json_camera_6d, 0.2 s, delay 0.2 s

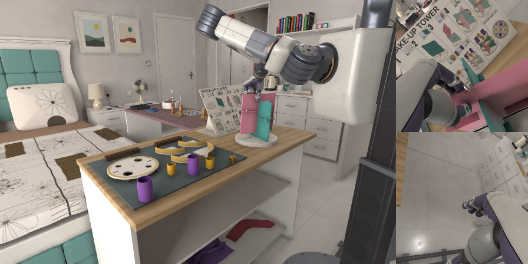R 864 -327 1091, 3 96 29, -19 -28 94, 96, tips 15 -12 123, 21 106 124, 4 106 125, -13 107 122, -28 104 102. L 296 -170 1149, 10 93 35, 38 29 -88, 1, tips 14 -37 124, 24 -52 125, 6 -53 125, -10 -43 56, -22 -41 51. Base. Camera 403, -3 -96 -29
{"right": {"position": [0.864, -0.327, 1.091], "rotation": [-0.981, 0.080, -0.178, -0.194, -0.279, 0.941], "gripper": 0.096, "thumb": [0.015, -0.012, 0.123], "index": [0.021, 0.106, 0.124], "middle": [0.004, 0.106, 0.125], "ring": [-0.013, 0.107, 0.122], "little": [-0.028, 0.104, 0.102]}, "left": {"position": [0.296, -0.170, 1.149], "rotation": [0.920, -0.225, 0.322, 0.379, 0.288, -0.879], "gripper": 0.001, "thumb": [0.014, -0.037, 0.124], "index": [0.024, -0.052, 0.125], "middle": [0.006, -0.053, 0.125], "ring": [-0.010, -0.043, 0.056], "little": [-0.022, -0.041, 0.051]}, "base": [0.000, 0.000, 0.000]}

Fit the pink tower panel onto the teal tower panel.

{"right": {"position": [0.865, -0.326, 1.091], "rotation": [-0.981, 0.080, -0.178, -0.194, -0.279, 0.941], "gripper": 0.096, "thumb": [0.015, -0.012, 0.123], "index": [0.021, 0.106, 0.124], "middle": [0.004, 0.106, 0.125], "ring": [-0.013, 0.107, 0.122], "little": [-0.028, 0.104, 0.102]}, "left": {"position": [0.294, -0.151, 1.152], "rotation": [0.911, -0.239, 0.335, 0.397, 0.295, -0.869], "gripper": 0.000, "thumb": [0.016, -0.050, 0.119], "index": [0.022, -0.045, 0.122], "middle": [0.006, -0.050, 0.124], "ring": [-0.010, -0.044, 0.055], "little": [-0.021, -0.041, 0.052]}, "base": [0.000, 0.000, 0.000]}
